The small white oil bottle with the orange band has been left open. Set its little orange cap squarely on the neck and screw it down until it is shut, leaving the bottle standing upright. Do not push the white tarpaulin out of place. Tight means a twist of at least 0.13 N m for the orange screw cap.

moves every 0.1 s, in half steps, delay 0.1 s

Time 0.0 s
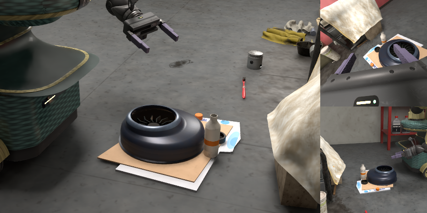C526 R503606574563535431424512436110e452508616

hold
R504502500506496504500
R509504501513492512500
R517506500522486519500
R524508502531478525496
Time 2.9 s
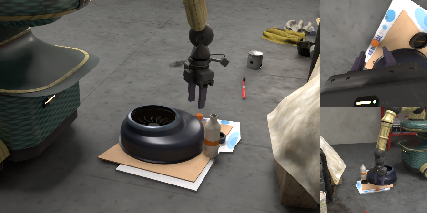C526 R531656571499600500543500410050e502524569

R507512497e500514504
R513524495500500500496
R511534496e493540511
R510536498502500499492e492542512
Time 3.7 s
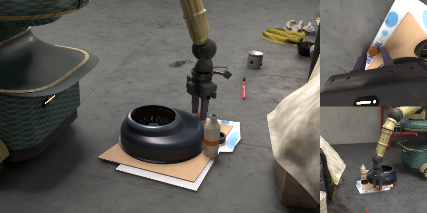C526 R534666570499600501544501410041e501536571

R500508500e499508498
Re500504500
hold
R500502500500500500460
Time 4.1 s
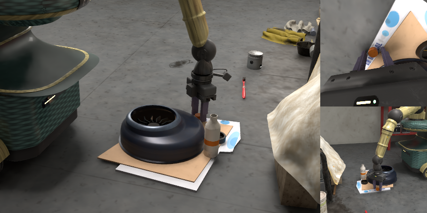C526 R534667570499600500543501410041e500538571

hold
hold
hold
hold
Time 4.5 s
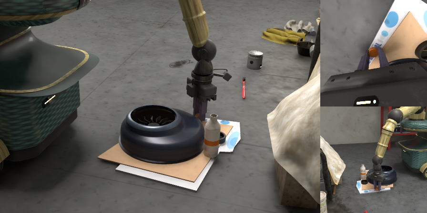C526 R534667570500600500543500410025e500538571

hold
R499480503
R499454503501502497500
R503424497503504490500
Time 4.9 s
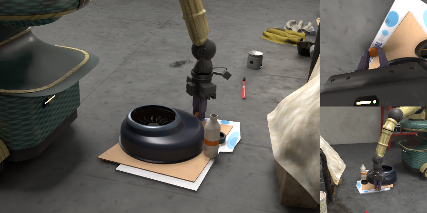C526 R534665570500600500543500410025e500536571

R504412492506506483500
R506414487510512475500
R504426483512516468500
R506430481515518465500
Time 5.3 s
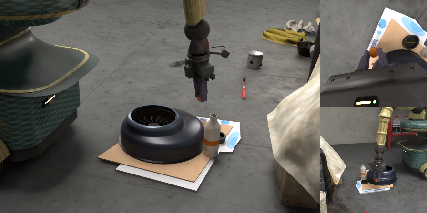C526 R535647568515599505537499407025e505516562

R510430471516522462500
R513428461520528461500
R507434444519536470500
R499446417515544488500
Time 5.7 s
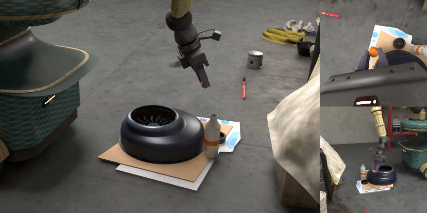C526 R536632560543590511519503402025e510508526

R493466396508550504500
R491486384499554513500
R488504387494550517500
R488512400491542516500
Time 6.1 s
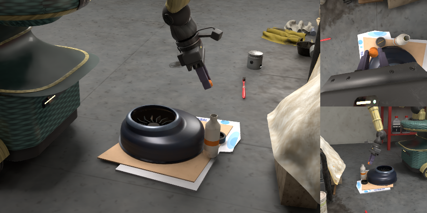C526 R535626538542591498482506402025e506502508

R490518414492534514500
R493520430497524510500
R495518446500518506500
R496514465501512502500
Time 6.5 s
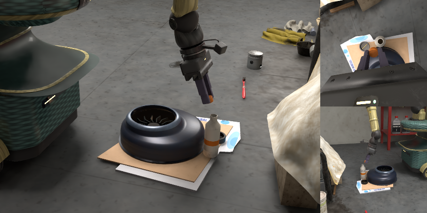C526 R533630521532594487460500408025e505501505

R497510480
R499504492
hold
hold
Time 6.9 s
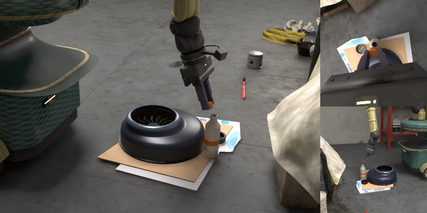C526 R533631517531594485457500410025e505502502

R500500500
R499502498
R501504497
R504506494
R504506494
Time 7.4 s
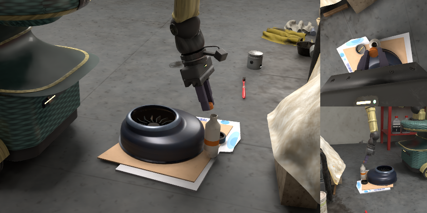C526 R533632517531594485457500410025e505503502

R504506494
R505506496
R505506496
R504506494
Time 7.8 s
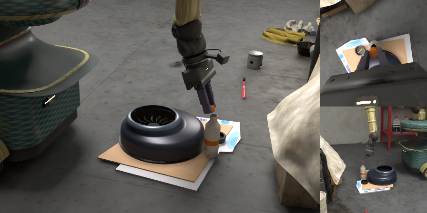C526 R534634516531594485457500410025e505504501

R504506494
R507506495
R507504495
R505502496
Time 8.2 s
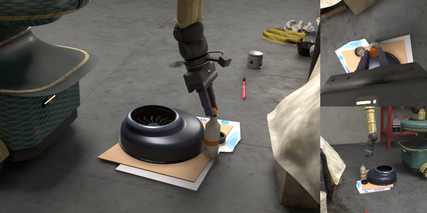C526 R536635515531594485457500410025e505505501

R506500498
R506500498
R504500499501500502500
R502504499
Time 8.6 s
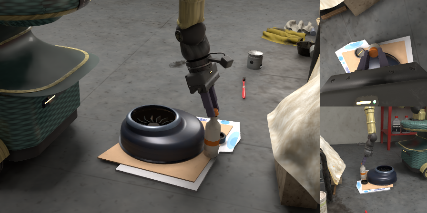C526 R537635514531594486457500410025e505506501

R499506498503502509500
R495508498508502522500
R491508499512500527500e519480602
R496504501513500523500
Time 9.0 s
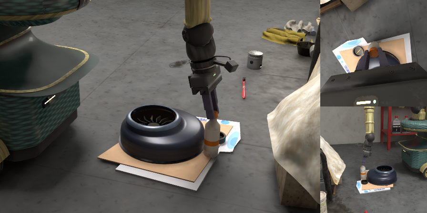C526 R536637514520597490456500410025e507504506

R500500500499500498500e498502490
Re491506429
hold
hold
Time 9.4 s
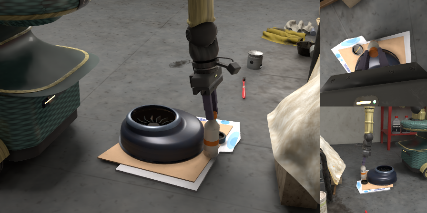C526 R536637514519598491456500410025e507503512

hold
hold
hold
R499500498501500504500
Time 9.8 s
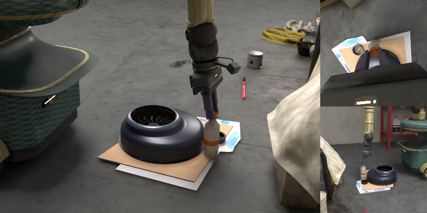C526 R536637514519598491456500410025e507503511

R499500498503500507500
R497504499503500509500
R498502501503500509500
R500502500505502509500
